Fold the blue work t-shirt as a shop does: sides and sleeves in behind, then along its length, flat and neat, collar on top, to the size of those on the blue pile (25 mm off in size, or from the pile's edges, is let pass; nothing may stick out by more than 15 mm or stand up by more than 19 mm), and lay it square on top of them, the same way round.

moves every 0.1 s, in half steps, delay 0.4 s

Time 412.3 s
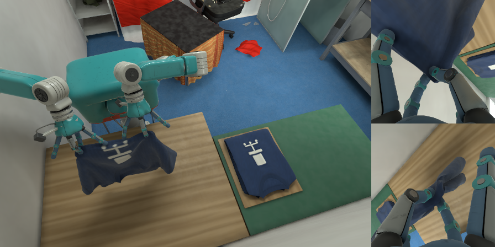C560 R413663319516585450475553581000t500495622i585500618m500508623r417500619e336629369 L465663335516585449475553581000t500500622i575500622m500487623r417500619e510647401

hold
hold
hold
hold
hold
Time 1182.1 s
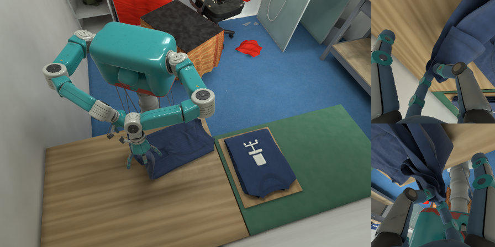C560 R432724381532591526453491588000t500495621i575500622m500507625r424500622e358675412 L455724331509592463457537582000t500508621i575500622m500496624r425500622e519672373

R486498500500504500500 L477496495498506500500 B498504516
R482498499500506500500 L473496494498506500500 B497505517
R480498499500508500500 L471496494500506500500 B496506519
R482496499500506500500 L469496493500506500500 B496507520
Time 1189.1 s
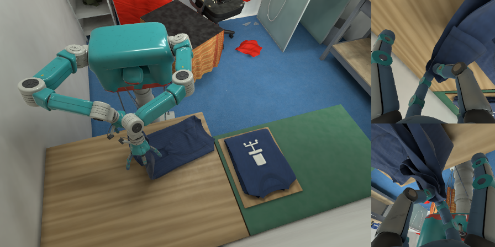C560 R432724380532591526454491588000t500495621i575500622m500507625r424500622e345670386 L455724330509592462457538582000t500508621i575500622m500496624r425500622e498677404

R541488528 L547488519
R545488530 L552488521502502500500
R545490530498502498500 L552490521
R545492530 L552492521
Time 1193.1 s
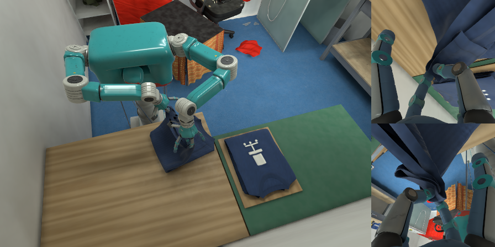C560 R478727407532591526453491588000t500495621i575500622m500507625r424500622e389668389 L506727352509592463456537582000t500508621i575500622m500496624r425500622e548676427

R485496492500508500500 L473496484498506500500 B500504518
R485496492500506500500 L471496484498506500500 B500505519
R484496490500506500500 L471496484500508498500 B500506520
R482498489500508500500 L469498480500508498500 B499507521
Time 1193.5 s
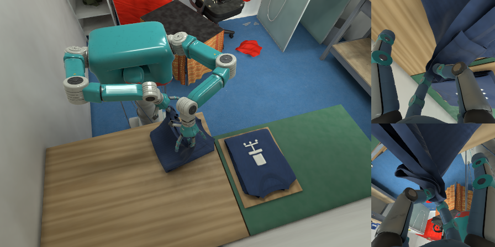C560 R479727407532591526452492587000t500495621i575500622m500507625r424500622e390668387 L508727352510593463455537582000t500508621i575500622m500496624r425500622e547677429

R482498487500510500500 L467498481500508500500 B499508521
R480498491500508500500 L465496481500508500500 B500508524
R482498491500508500500 L467496481498508500500 B500509524
R482498487500508500500 L464498477498508500500 B500511523
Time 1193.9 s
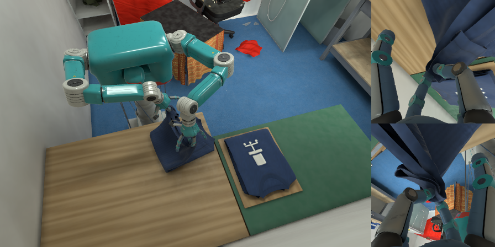C560 R479727408532591527451492587000t500495621i575500622m500507625r424500622e391667383 L508727353510592463455537581000t500508621i575500622m500496624r425500622e545677431

R478496485500510500500 L460496476500510500500 B500511524
R478496487500510500500 L460494478500510500500 B500513523
R478496487500510500500 L460496478498510500500 B500514524
R478498489500508500500 L463496479498510500500 B500515525
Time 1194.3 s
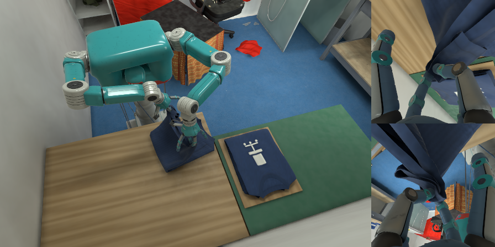C560 R480727408532591527451491587000t500495621i575500622m500507625r424500622e392665379 L509727353510592463454537581000t500508621i575500622m500496624r425500622e542678434

R480496489500508500500 L464496479500510500500 B501516524
R480496487500510500500 L462496477500508500500 B501517524
R480498487500510500500 L462496477500508498500 B501518522
R476498487500510500500 L458496478500510498500 B502519524
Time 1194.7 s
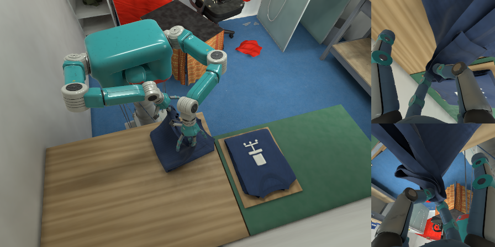C560 R479727408532591527451491587000t500495621i575500622m500507625r424500622e394664375 L509727353510592463455537581000t500508621i575500622m500496624r425500622e538679437

R478496491500508500500 L465496481498508500500 B503520523
R482498487500508500500 L466498479498508500500 B503521518
R480498487500508500500e477484497 L462496477500510500500 B503522518
R478496491500508500500e479486497 L463494481500510500500 B503522520
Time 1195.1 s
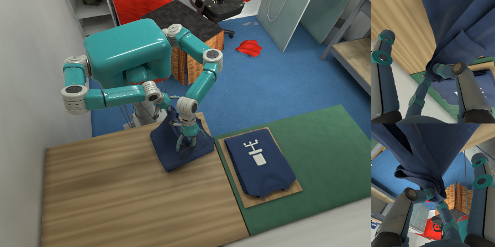C560 R479727408532591527451491587000t500495621i575500622m500507625r424500622e395662371 L509726354511592463455537581000t500508621i575500622m500496624r425500622e533679439

R483496494500508500500 L472496486498506500500 B504523519
R487498492500506500500 L474498486500506500500 B504524517
R486498490500506500500 L473498484500506498500 B504525512
R480496491500508500500 L467496483500508498500 B504525511
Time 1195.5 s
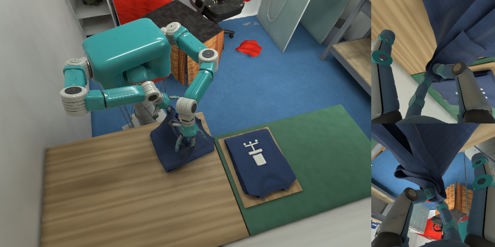C560 R478727408532591527452491587000t500495621i575500622m500507625r424500622e396660368 L507726353510592463455537581000t500508621i575500622m500496624r425500622e528680441

R483496494500506500500 L474494488 B504526510
R489496494500504500500 L480496491500504500500 B504526508
R491498495500504500500 L483498492500504500500 B504527508
R491498497 L487496494498504500500 B504527505
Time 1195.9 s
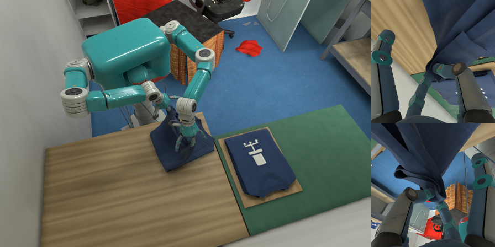C560 R478727408532591527452491587000t500495621i575500622m500507625r424500622e398658365 L507727353510592463455538581000t500508621i575500622m500496624r425500622e524680442

R492496499500504500500 L487496496498504500500 B504527503
R494496499 L489496496
R496498499 L491498495500502500500
R496498499 L493498497
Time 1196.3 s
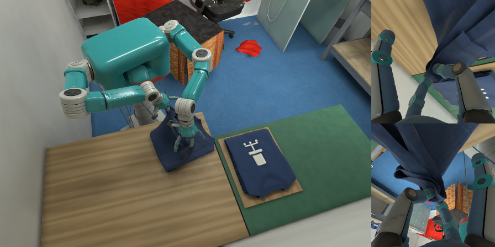C560 R478727408532591526453491588000t500495621i575500622m500507625r424500622e398657363 L506727352510592463456537582000t500508621i575500622m500496624r425500622e520680442

R498498500500502500500
L498496500
hold
hold
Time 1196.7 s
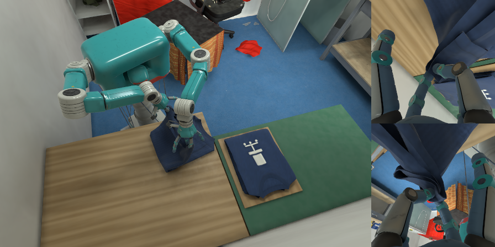C560 R477727407532591526454491588000t500495621i575500622m500507625r424500622e397657363 L505727351509592463457538582000t500508621i575500622m500496624r425500622e519680441

B500500500
hold
hold
R498498498500502500500 L493498497500502500500
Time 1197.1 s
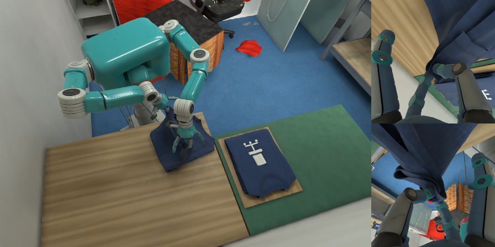C560 R477727407532591526455491589000t500495621i575500622m500507625r424500622e397657363 L504727351509592462457538582000t500508621i575500622m500496624r425500622e518680441

R497500494 L493500495
hold
R499494506 L501492506
L507496503
